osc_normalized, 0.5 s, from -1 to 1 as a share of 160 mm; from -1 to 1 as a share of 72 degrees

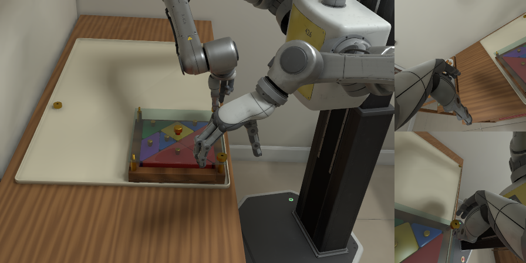R 379 36 111, -1 0 -100, -44 -90 1, 35, tips 14 25 134, 26 76 135, 7 76 135, -11 44 71. L 472 424 233, 0 0 -100, -100 0 0, 104, tips 9 10 133, 25 -112 135, 6 -113 135, -11 -113 131. Base. Camera 749 1144 810, -23 -79 -57, -97 24 6

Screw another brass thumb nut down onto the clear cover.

[0.001, 0.004, 0.000, 0.005, 0.004, 0.813, 0.32, 0.000, 0.000, 0.000, 0.000, 0.000, 0.000, 0.000, 0.000, 0.000, 0.000, 0.000, 0.000, -0.003, 0.000, 0.001, 0.000, 0.000, 0.000, -1.00, 0.000, 0.000, 0.000, 0.000, 0.000, 0.000, 0.000, 0.000, 0.000, 0.000, 0.000, 0.000, 0.000, 0.000, 0.000]
